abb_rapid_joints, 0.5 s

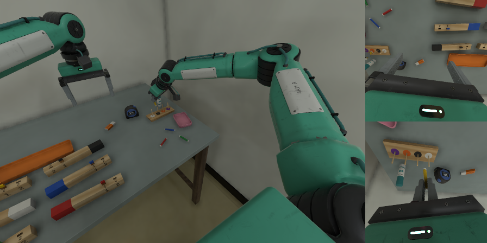R joints 107 43 -117 83 91 -44 15, 784 -279 934, 53 18 -83, -44 89 -8, 8. L joints 107 4 -92 57 104 -98 54, 692 -25 1071, 0 0 -100, 0 100 0, 110. Torso joints 554. Camera 129 -46 1354, 65 -40 -64, -52 -85 0
T_ROB_R: MoveAbsJ [106.7,42.9,-117.1,83.1,90.8,-44.4,14.8], vmax, fine, tool0;
T_ROB_R: g_MoveTo 8.1;
T_ROB_L: MoveAbsJ [106.5,4.1,-92.4,57.1,104.4,-97.8,53.7], vmax, fine, tool0;
T_ROB_L: g_MoveTo 110.0;
Set_torso [553.7];

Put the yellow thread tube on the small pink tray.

T_ROB_R: MoveAbsJ [108.5,40.6,-118.6,79.6,96.4,-61.4,-3.7], vmax, fine, tool0;
T_ROB_R: g_MoveTo 0.0;
